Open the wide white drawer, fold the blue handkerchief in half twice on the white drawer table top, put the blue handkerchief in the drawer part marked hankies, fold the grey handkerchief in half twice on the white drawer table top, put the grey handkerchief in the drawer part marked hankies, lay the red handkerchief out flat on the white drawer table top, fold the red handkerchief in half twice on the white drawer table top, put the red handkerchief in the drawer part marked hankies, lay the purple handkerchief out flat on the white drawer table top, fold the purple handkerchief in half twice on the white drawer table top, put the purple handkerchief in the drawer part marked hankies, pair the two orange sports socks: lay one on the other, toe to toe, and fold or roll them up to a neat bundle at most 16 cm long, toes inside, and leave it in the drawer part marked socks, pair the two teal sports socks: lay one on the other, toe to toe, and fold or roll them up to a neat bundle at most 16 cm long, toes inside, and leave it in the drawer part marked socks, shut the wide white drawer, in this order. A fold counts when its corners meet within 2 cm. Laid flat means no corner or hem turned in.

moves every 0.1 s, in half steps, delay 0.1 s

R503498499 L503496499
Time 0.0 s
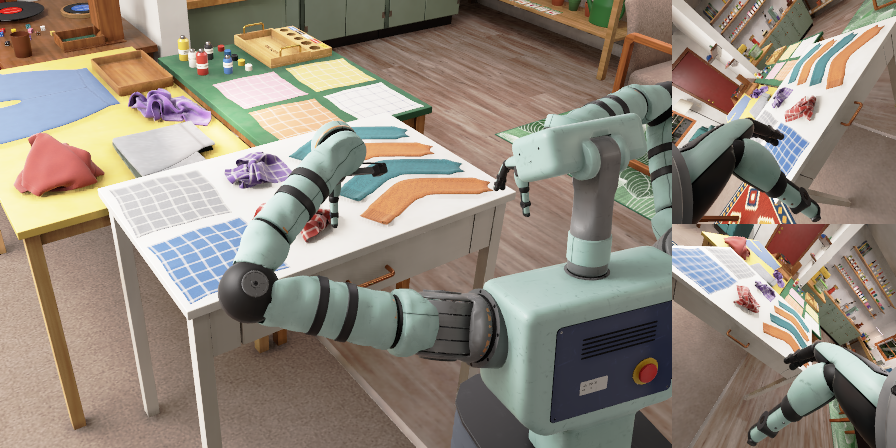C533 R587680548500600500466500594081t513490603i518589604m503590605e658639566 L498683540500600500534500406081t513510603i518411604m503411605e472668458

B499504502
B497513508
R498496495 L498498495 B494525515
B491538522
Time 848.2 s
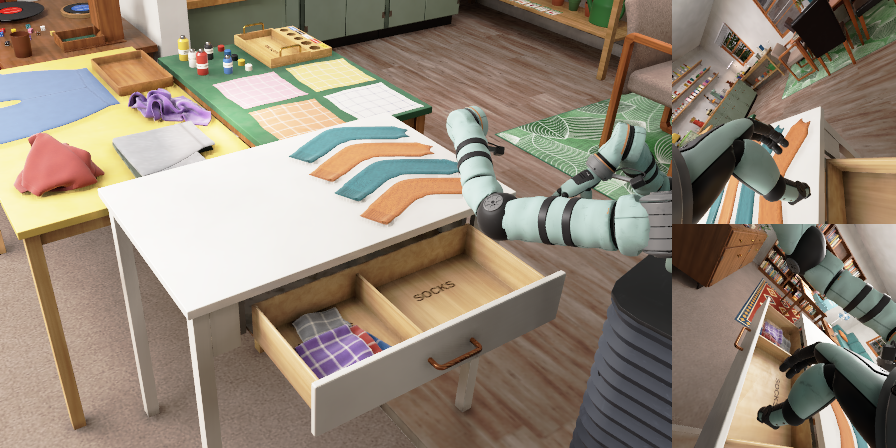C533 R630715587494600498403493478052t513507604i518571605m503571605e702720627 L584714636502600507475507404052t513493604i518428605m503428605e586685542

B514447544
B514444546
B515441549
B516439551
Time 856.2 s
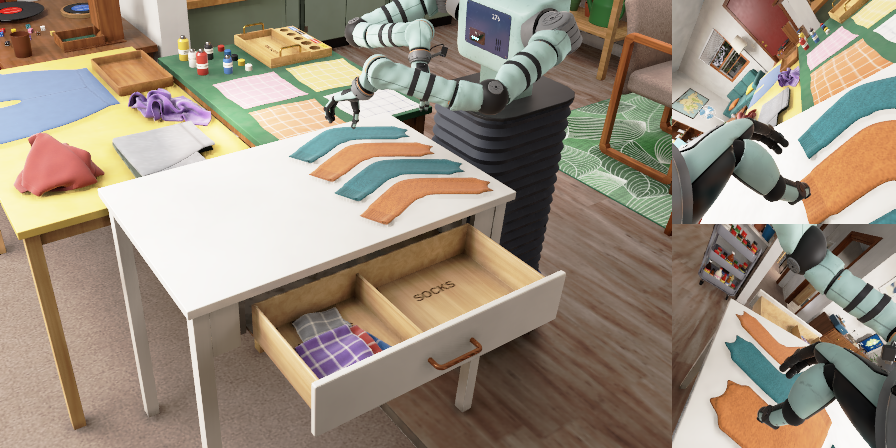C533 R566717738500600493501493400052t513507604i518571605m503571605e520692821 L508717704494600503589507455052t513493604i518428605m503428605e601687683

R500546500e479520492 L501548498e496546487
R502540501e480520490 L503540499e496544485
R505530503e479514485 L504526502499500502500e496538482
R505512503499500502500e481500484 L505508503e495526484
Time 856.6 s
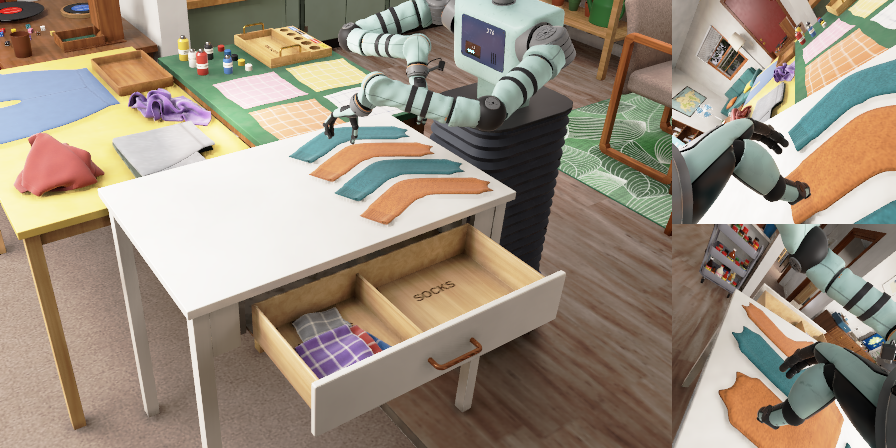C533 R565728738501600494501494400052t513507604i518571605m503571605e516696819 L507728704495600504589506455052t513493604i518428605m503428605e601697679

R504498502e488492492 L504496504
L503492504
hold
hold
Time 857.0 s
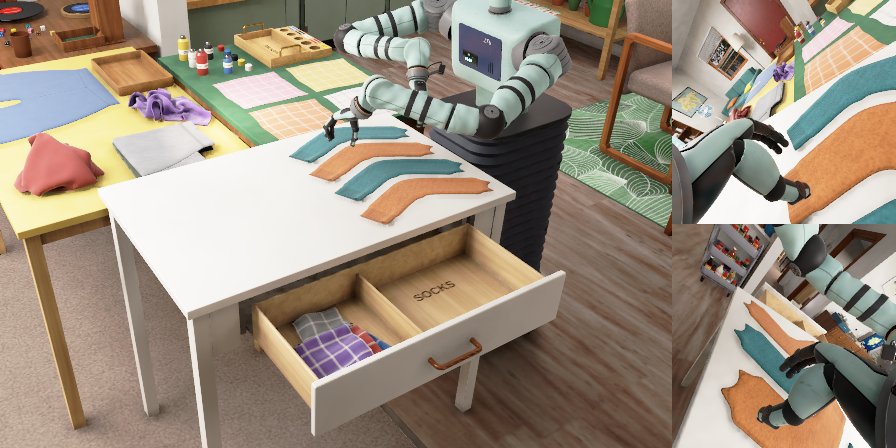C533 R566729738500600493501493400052t513507604i518571605m503571605e513696817 L507729704494600503589507455052t513493604i518428605m503428605e600700677

R500500500 L500502500
R497510496502498501500 L492510494498502499500
R494522490 L483522489
R493532487504496500500 L478532487497504496500
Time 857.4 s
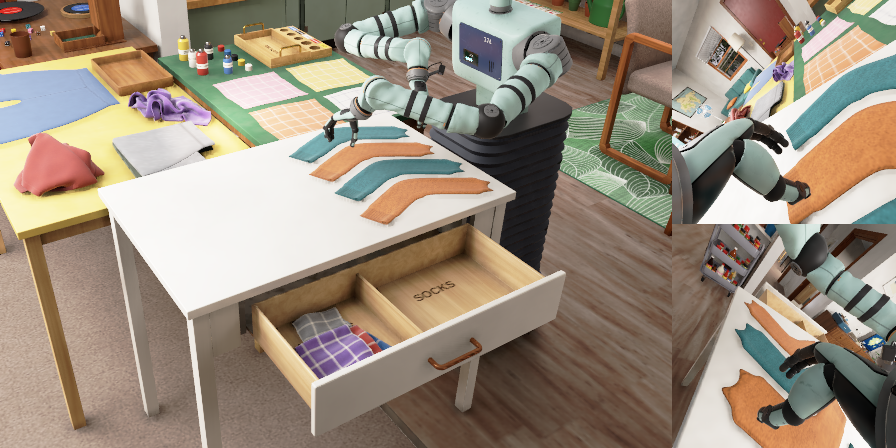C533 R565731738500600494502494400052t513507604i518571605m503571605e513696817 L507730703494600503589506454052t513493604i518428605m503428605e600700677

R490538488506494501500 L474538485496504494500
R492536489506494501500 L477538488496504496500
R493534492504496500500 L484534492497504496500
R498530495504498500500 L491530496497504496500
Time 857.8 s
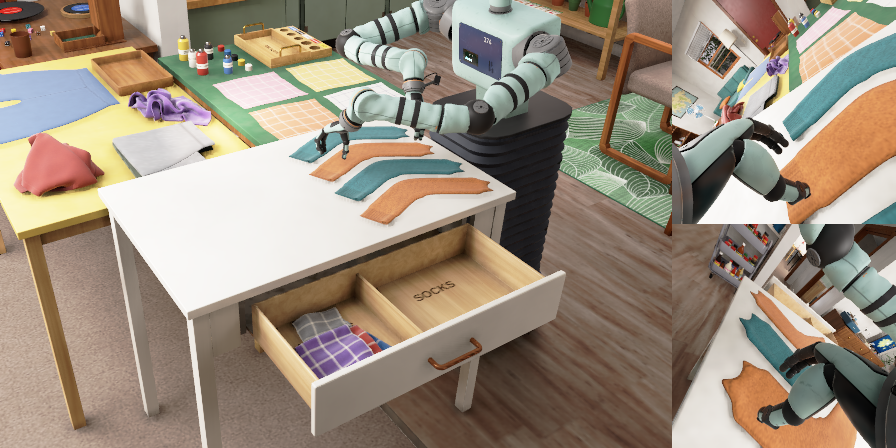C533 R563739735500600498505498400052t513507604i518571605m503571605e514700816 L501739700498600501587502451052t513493604i518428605m503429605e594700683

R501526498502498501500 L498526499
R502522501 L502522501
R504520502 L504520502
R504514502 L504512502
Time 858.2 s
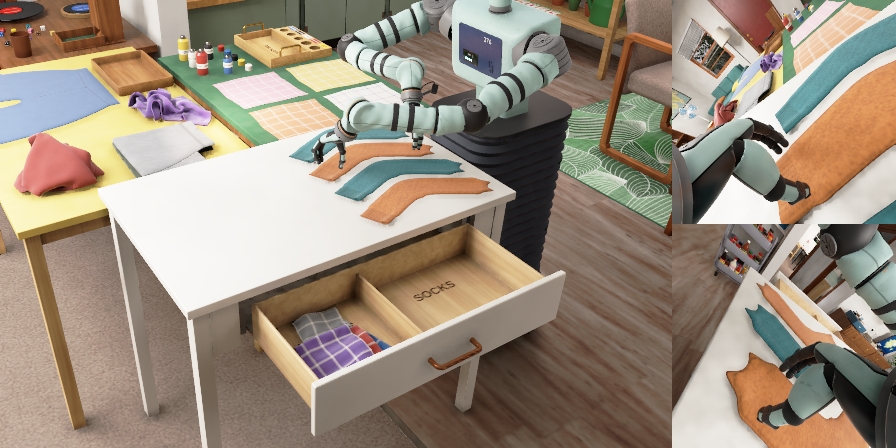C533 R562745734500600500507500400052t513507604i518571605m503571605e516704817 L500745699500600500586500450052t513493604i518428605m503428605e592701687

R502508501500500500500 L504506502
L504502502
hold
hold
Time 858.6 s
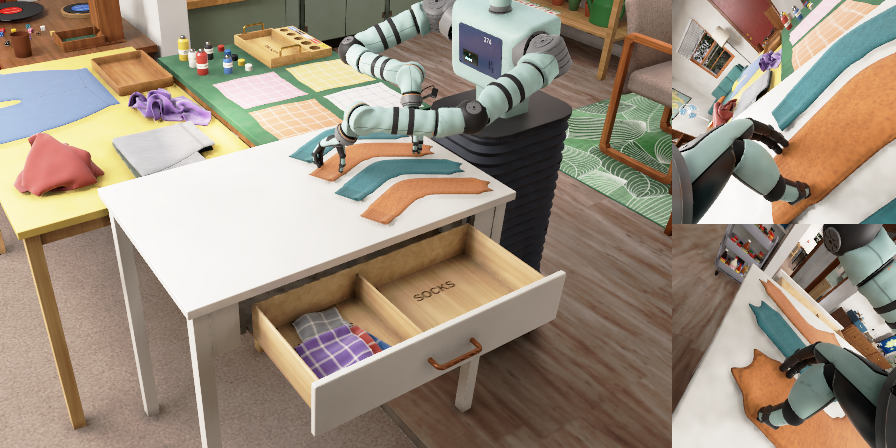C533 R563748734500600500507500400052t513507604i518571605m503571605e516706817 L500748699500600500586500450052t513493604i518428605m503428605e592702687

hold
hold
R502496501 L502494501
hold
R502496501
L504496502
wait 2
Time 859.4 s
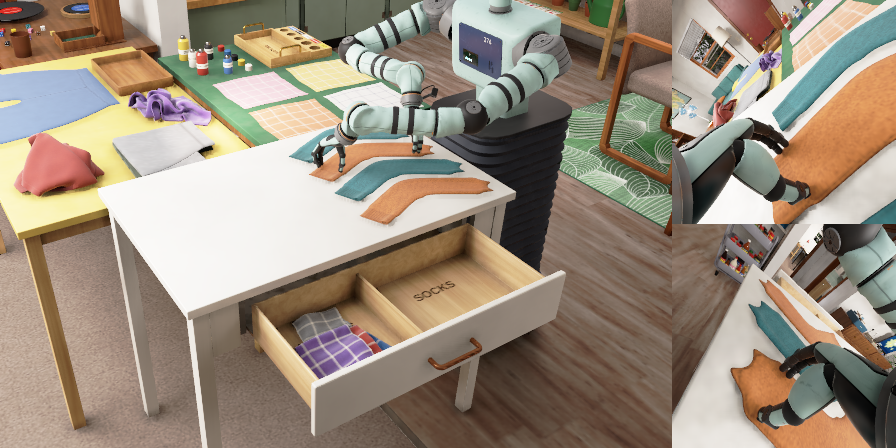C533 R563748734500600500507500400052t513507604i518571605m503571605e516706817 L500747699500600500586500450052t513493604i518428605m503428605e592702687

hold
R502500501 L502500501
L502502501
R502500501 L504502502
L504502502
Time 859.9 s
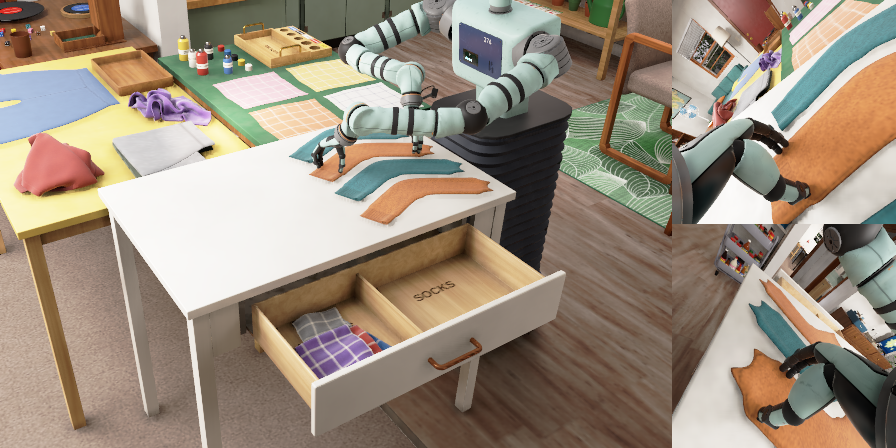C533 R563748734500600500507500400052t513507604i518571605m503571605e516706817 L500748700500600500586500450052t513493604i518428605m503428605e592702688

R502500501 L504502502
R502500501 L504502502
R502500501 L503502499
R502500501
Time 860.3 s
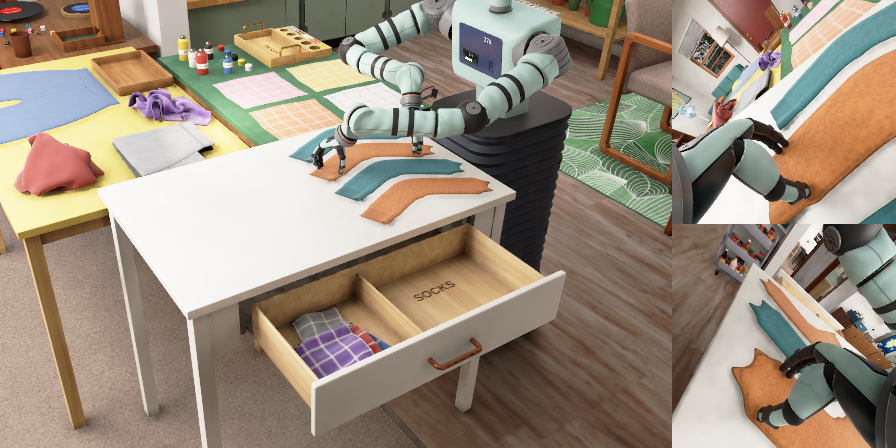C533 R563748734500600500507500400052t513507604i518571605m503571605e517706817 L500749699500600500586500450052t513493604i518428605m504428605e592702688

hold
hold
Li499501500
L504502502
Lt500501500
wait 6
Li501500501m500499501
hold
R502500501
hold
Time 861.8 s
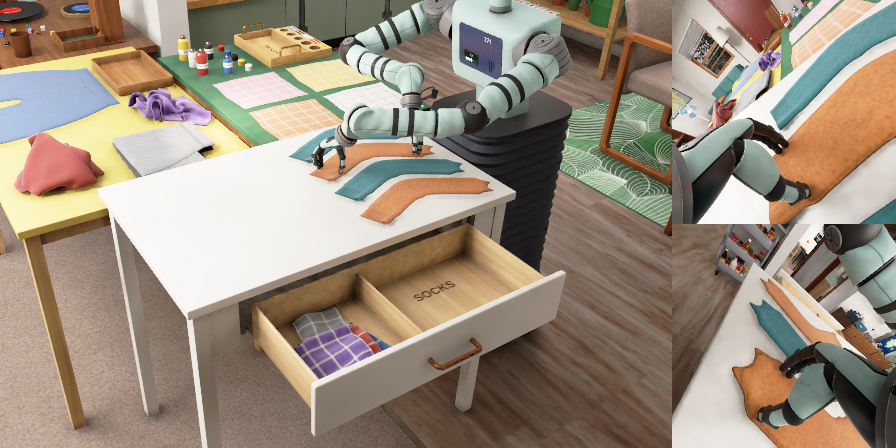C533 R563749734500600500507500400052t513507604i518571605m503571605e517707817 L500749700500600500586500450052t512493604i518429606m503429605e592703688

R500500500 Li500500499
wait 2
R502500501
Rm501501501
Lm500499500
Rt500501500i500499500m501500501 Lt501499500i500501500m501500500
Rt500506500i500495500m500495500 Lt500495500i500506500m500505500
hold
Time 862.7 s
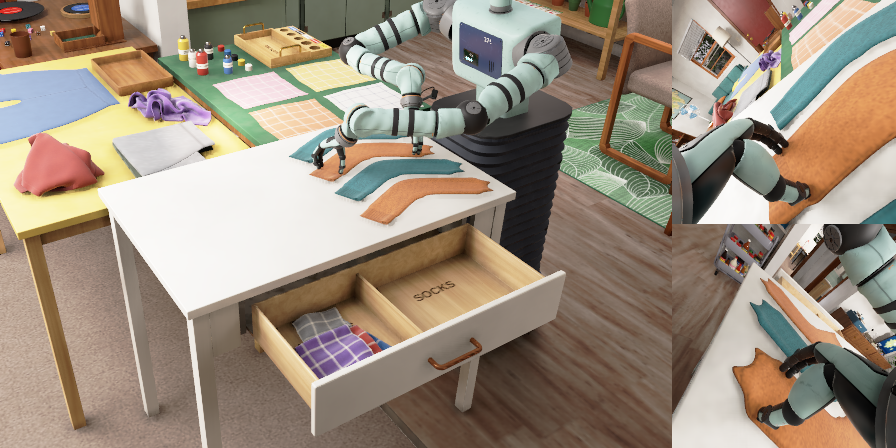C533 R563749734500600499507499400052t513507604i518571605m504571605e517707817 L500749700499600500586501450052t512493604i518429605m503429605e592703688

Ri500495500m500495500 Lt500495500i500506500m500505500
Rt500504500i500495500m500495500 Lt500495500i500505500m500505500
Rt500504500i500495500m500495500 Lt500495500i500505500m500505500
Rt500504500i500495500m500495500 Li500505500m500505500
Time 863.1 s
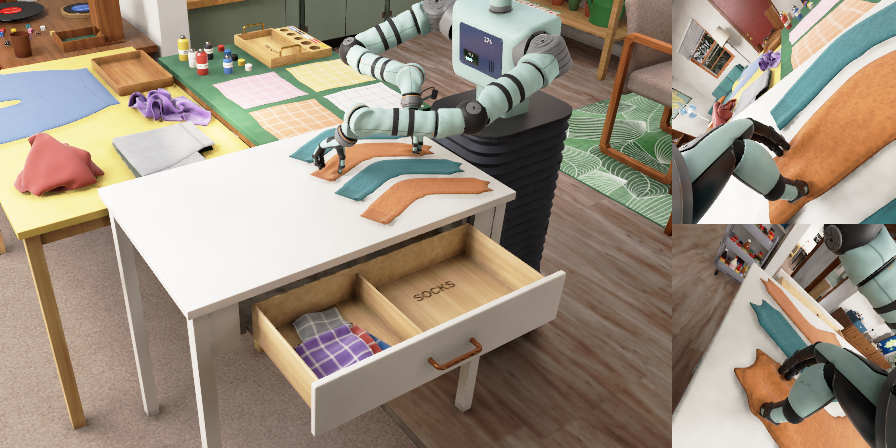C533 R563749734500600500507500400040t513513604i517565605m504565605e517707817 L500749700500600500586500450042t512489604i518436605m503434605e592703688

Rt500504500i500495500m500495500 Lt500495500i500505500m500505500
Rt500504500m500495500 Li500504500m500505500
Rt500504500i500495500m500495500 Lt500495500i500504500m500505500
Rt500504500i500495500m500495500 Lt500495500i500504500m500505500
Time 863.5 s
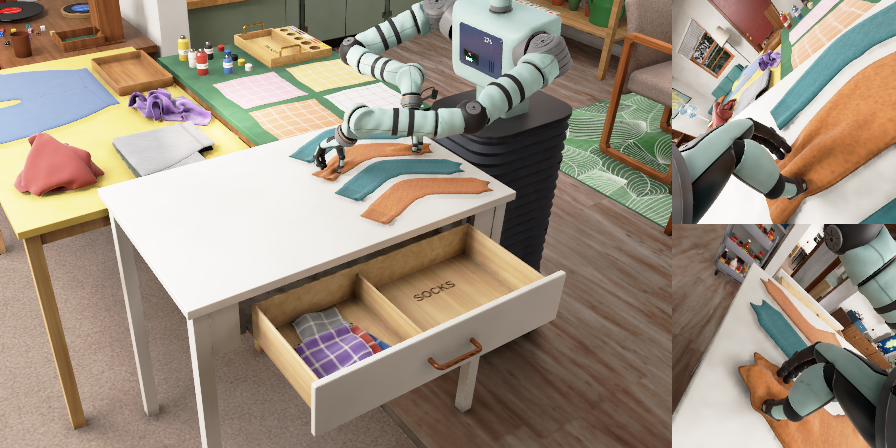C533 R563749734500600500507500400032t513516604i517560605m504560605e517707817 L500749700500600500586500450034t512486604i518440605m504440605e592702688

R500502500t500504500i500495500m500495500 Lt500495500i500504500m500504500
Rt500505500i500495500m500495500 Lt500495500i500504500m500504500
Rt500505500i500495500m500495500 Lt500495500i500504500m500504500
R502500501t500505500i500495500m500495500 Lt501495500i500505500m500504500
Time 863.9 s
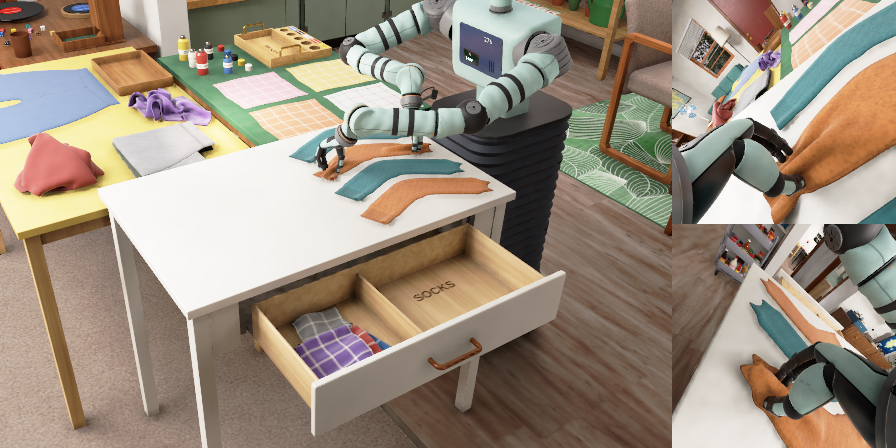C533 R563749734500600500507500400022t513520605i517555605m504554605e517707817 L500749700500600500586500450026t512483605i518444605m504445605e592702688

Rt500505500i500495500m500495500 L503502499t501494500i500505500m500505500
Rt500505500i500495500m500495500 Li500505500m500505500
Rt500505500i500495500m500495500 L502502501t500494500i500505500m500505500
R501502503t500506500i500495500m500495500 Lt500494500i500505500m500505500
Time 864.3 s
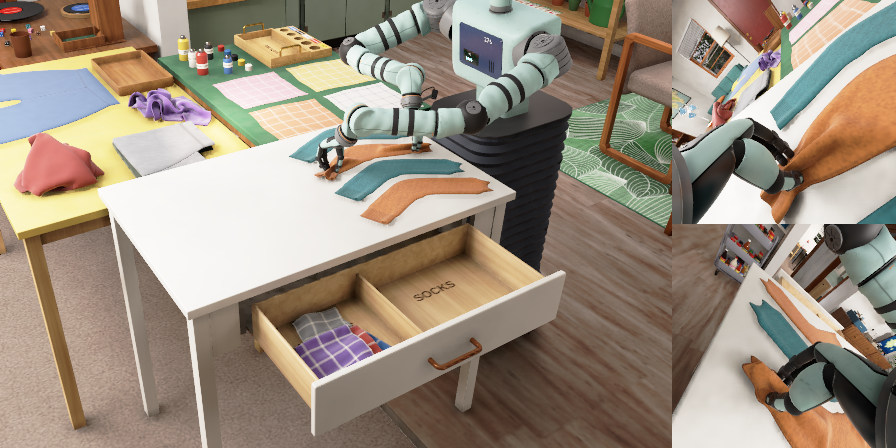C533 R563749734500600500507500400011t513525605i517549605m504549605e517707817 L500749699500600500586500450016t513478605i518450605m504450605e592702688

Rt500506500i500495500m500495500 Lt500494500i500505500m500505500
Rt500506500i500494500m500495500 Lt500493500i500506500m500505500
Rt500507500i500494499m500495500 L502500501t500493500i500506500m500505500
R500502500t500508499i500494498m500494499 Lt500492500i500506499m500505500
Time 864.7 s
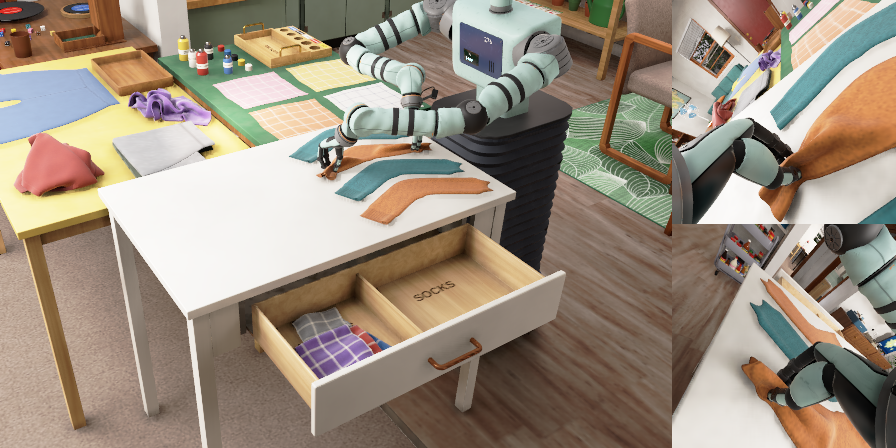C533 R563749734500600500507500400001t513530606i518544606m504543606e517707817 L500749700500600500586500450004t513473605i518456606m503456606e591702688

Rt500510497i500494498m500497498 L503502499t500495498i500503499m500502499
R502502501t501518494i499488496m500494497 Lt501486496i499508497m500505498
Rt502525490i498484493m501492496 Lt502478492i498513494m501508496
R502500501t502526489i497484493m501491496 Lt503473489i498515492m501510495
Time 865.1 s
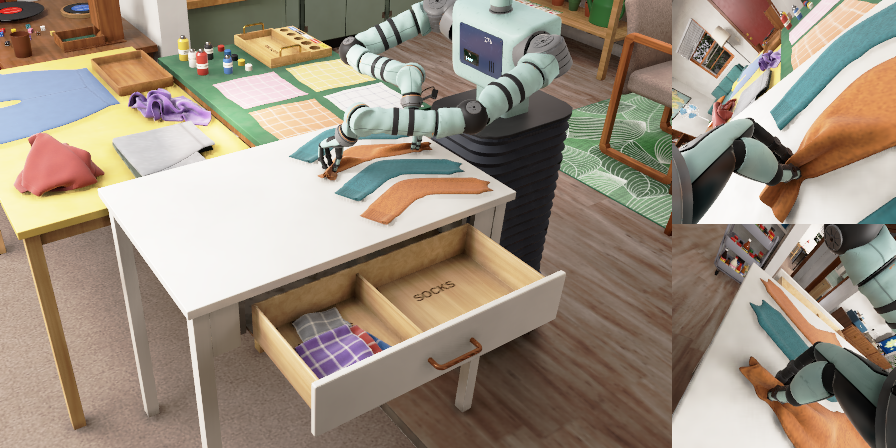C533 R563749734500600500507500400000t513531606i519543606m503542606e517707817 L500749700500600500586500450002t513472606i518459605m503458606e592702688

Rt502526489i497484492 Li498515493
hold
R500502500 L502500501
L502502501
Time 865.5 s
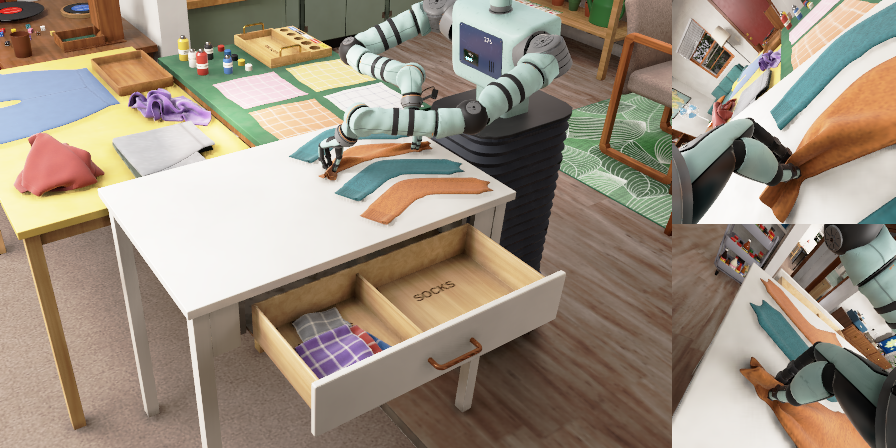C533 R563749734500600500507500400000t513531606i517542605m503540605e517707817 L500749700500600500586500450001t513472606i517459605m505459606e592702688

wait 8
R502502501 L503500499
hold
L502502501
hold
hold
R500496500 L502496501
R500490500 L502490501
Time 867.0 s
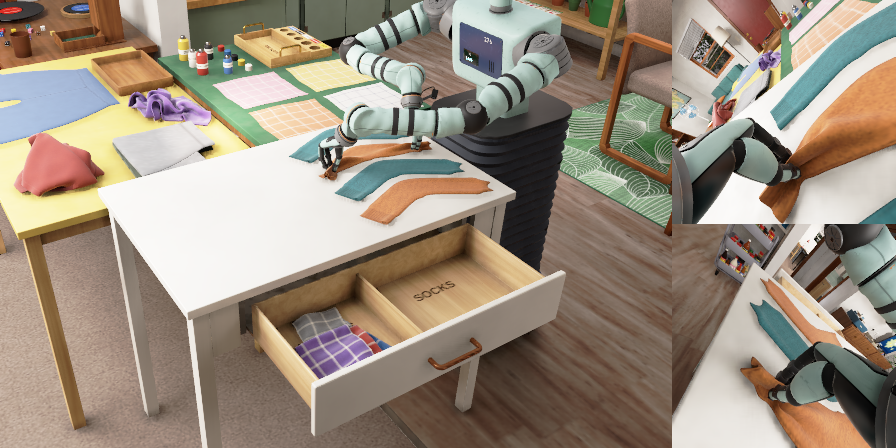C533 R563749734500600500507500400000t513531606i517542605m503540606e517707817 L500749700500600500586500450001t513472606i517459605m505459606e592702688

R501482503 L502480501
R502472505 L503472504
R502466505 L501464507
R499462506 L498460508
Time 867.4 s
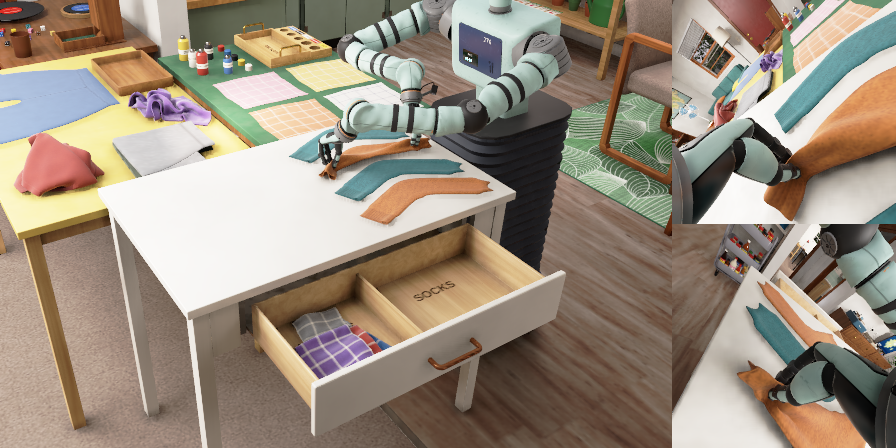C533 R562744735500600500507500400000t513531606i517542605m503541606e516704817 L500745700500600500586500450000t513472606i517459605m505459606e592701687

R496458509 L497458510
R495454511 L497456510
R497454510 L497452510
R498454508 L498452508
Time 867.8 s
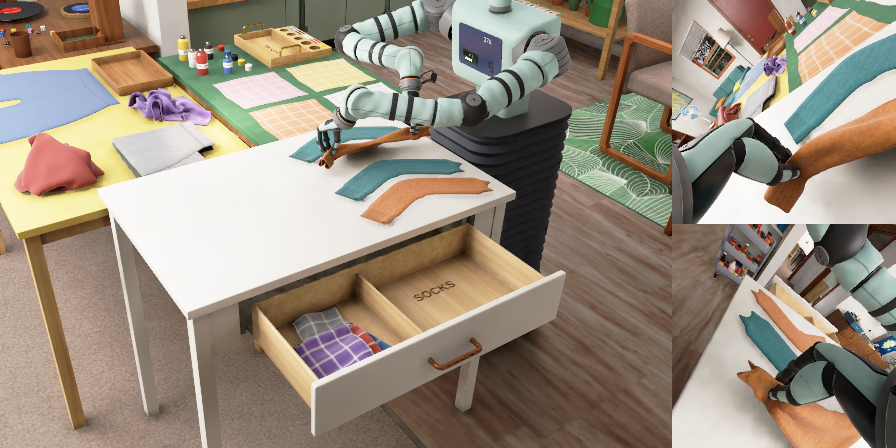C533 R561736737500600500507500400000t513531606i517542605m503541606e513697818 L498736702500600500586500450000t513472606i517459605m505459606e590696686

R499452506 L498450508
R499450506 L499450506
R500450504 L500450504
R499452502 L503452504
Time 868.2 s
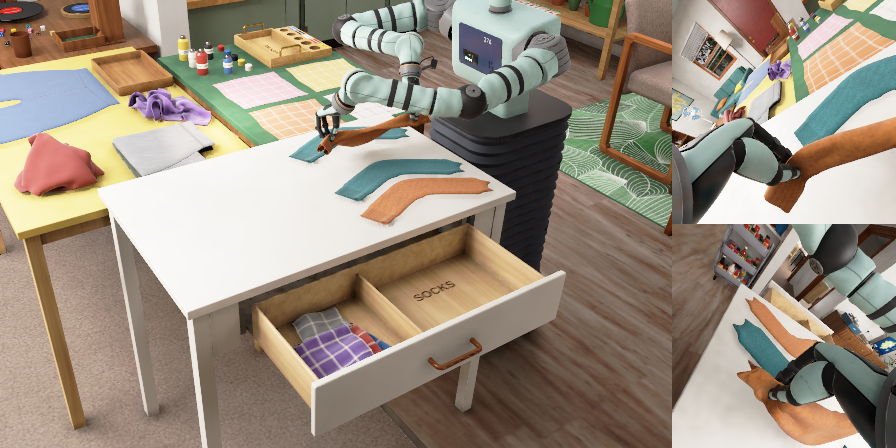C533 R560725738500600500507500400000t513531606i517542605m503541606e511689818 L497725703500600500587500450000t513472606i517459605m505459606e589691686

R502460501 L504460502
R502472501 L502470501
R502484501 L502484501
hold
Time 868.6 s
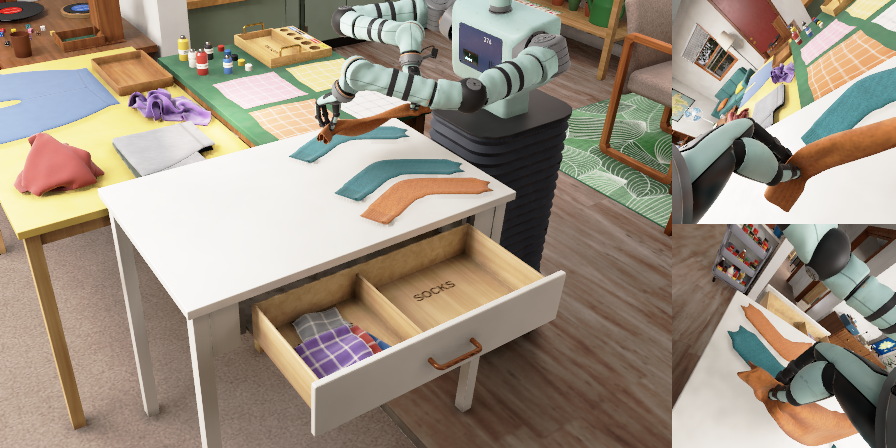C533 R560718738500600500507500400000t513531606i517542605m503541606e510682817 L497718703500600500587500450000t513472606i517459605m505459606e588686685

L504496502
hold
hold
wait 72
B500502500
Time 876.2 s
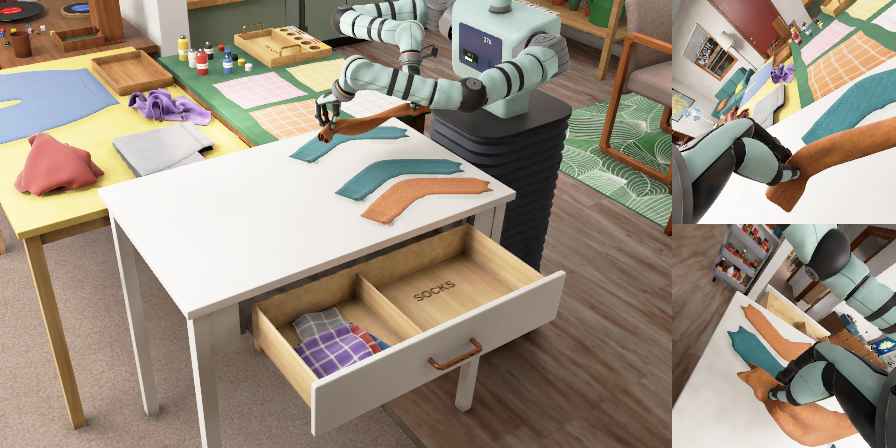C533 R560718738500600500507500400000t513531606i517542605m503541606e510681817 L497718703500600500586500450000t513472606i517459605m505459606e588686685

B500511500
B500524500
B500537500
B500548501
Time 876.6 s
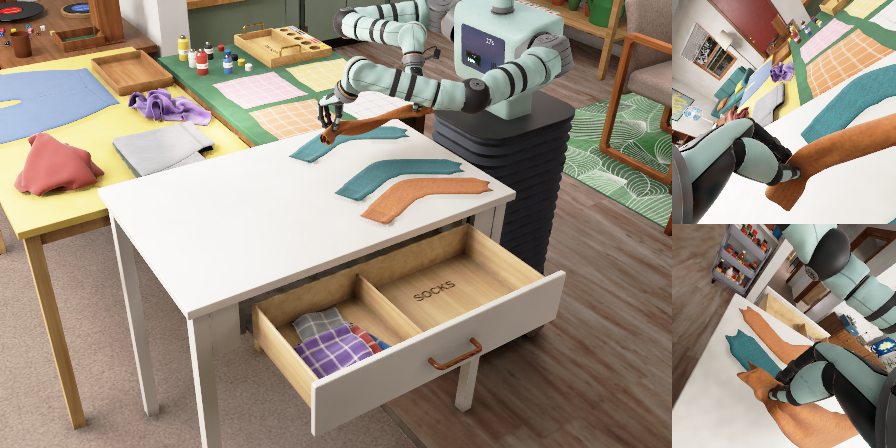C533 R563718733500600499507499400000t513531606i517542605m503541606e513681813 L500718699500600499586499450000t513472606i517459605m505459606e591686681

B499556501
B499559501
L502496505 B500559501
B500555501
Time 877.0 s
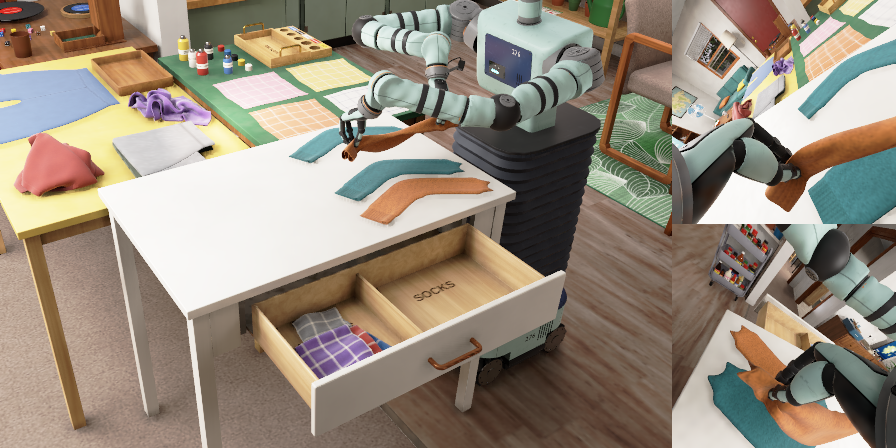C533 R580718708500600500507500400000t513531606i517542605m503541606e529681788 L517718673500600500587500450000t513472606i517459605m505459606e608686656

B500548501
B500538501
B500525500
B500512500
